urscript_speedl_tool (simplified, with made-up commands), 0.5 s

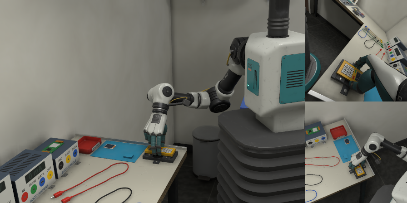R -1 651 1235, 0 100 0, -35 1 -94, 41, tips 15 20 124, 24 76 125, 8 76 125, -10 41 57, -21 41 52. Base. Camera 1545, -2 34 94, 100 5 0

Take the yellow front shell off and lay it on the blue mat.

speedl(in_tool([0.001, 0.000, -0.045, 0.00, 0.00, 0.00]), a=5)
rq_move(185)
set_thumb([0.000, 0.000, 0.000])
set_index([0.000, 0.000, 0.000])
set_middle([0.000, 0.000, 0.000])
set_ring([-0.001, 0.004, -0.003])
set_little([-0.001, 0.004, -0.004])
set_base([0.000, 0.000, 0.000])
